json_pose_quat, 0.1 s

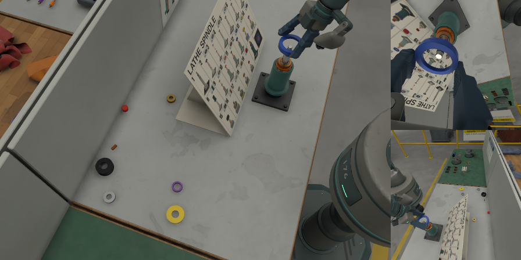R 296 -370 276, 32 21 -93, -36 93 8, 76. Base. Camera 591 341 1116, 0 -46 -89, -100 -2 1
{"arm": {"position": [0.296, -0.370, 0.276], "rotation": [0.178, -0.171, 0.966, 0.075], "gripper": 0.076}, "base": [0.000, 0.000, 0.000]}

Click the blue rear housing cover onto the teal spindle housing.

{"arm": {"position": [0.297, -0.371, 0.248], "rotation": [0.177, -0.171, 0.966, 0.074], "gripper": 0.069}}
